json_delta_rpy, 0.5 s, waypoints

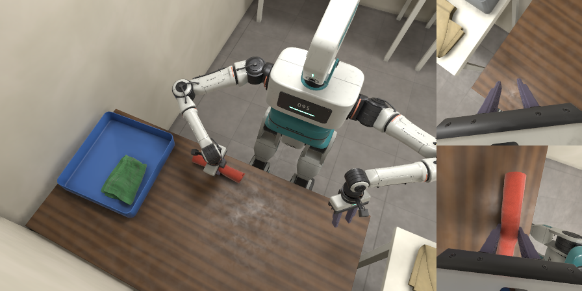R 373 -251 38, -25 0 -97, -97 0 25, 44. L 425 297 175, 18 18 -97, 69 -72 0, 45. Base. Camera 917 47 1371, -42 -23 -87, -45 89 -2

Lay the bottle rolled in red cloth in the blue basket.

{"right": {"position": {"x": 4.5, "y": -55.1, "z": 83.3}, "rotation": {"roll": 0.0, "pitch": -1.8, "yaw": 0.2}, "grip": 0.26}, "left": {"position": {"x": -0.3, "y": 0.3, "z": 0.4}}, "base": {"forward": -0.2, "left": 0.0, "turn_left": 0.0}}
